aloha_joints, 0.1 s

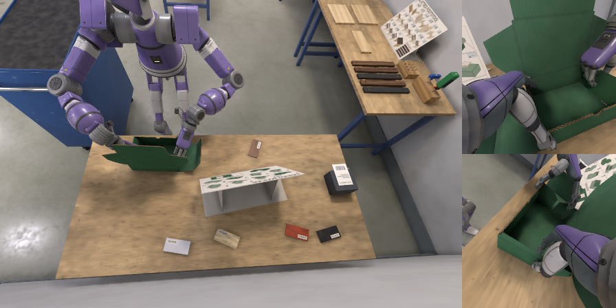R joints 87 36 -74 82 83 -69 -43, 522 -118 50, -2 -24 -97, 12 96 -24, 3, tips 16 35 123, 20 61 123, 6 45 65, -10 42 58. L joints 52 46 -46 112 40 -49 54, 502 91 71, 1 -47 -88, -99 10 -7, 96, tips 15 19 119, 21 -110 122, 7 -115 121, -14 -110 121. Torso joints 445. Base. Camera 1019 259 1039, -44 10 -89, 8 99 8
[0.910, 0.804, -0.796, 1.961, 0.695, -0.860, 0.945, 1.00, 0.015, 0.019, 0.119, 0.021, -0.110, 0.122, 0.007, -0.115, 0.121, -0.014, -0.110, 0.121, 1.516, 0.623, -1.284, 1.431, 1.454, -1.201, -0.744, 0.03, 0.016, 0.035, 0.123, 0.020, 0.061, 0.123, 0.006, 0.045, 0.065, -0.010, 0.042, 0.058, 0.445, 0.000, 0.000, 0.000]

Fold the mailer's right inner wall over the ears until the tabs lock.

[0.916, 0.801, -0.800, 1.951, 0.710, -0.863, 0.940, 1.00, 0.015, 0.020, 0.119, 0.021, -0.110, 0.122, 0.004, -0.112, 0.121, -0.012, -0.108, 0.122, 1.502, 0.617, -1.287, 1.412, 1.455, -1.189, -0.764, 0.00, 0.020, 0.070, 0.105, 0.021, 0.035, 0.110, 0.006, 0.044, 0.063, -0.010, 0.042, 0.057, 0.444, 0.000, 0.000, 0.000]
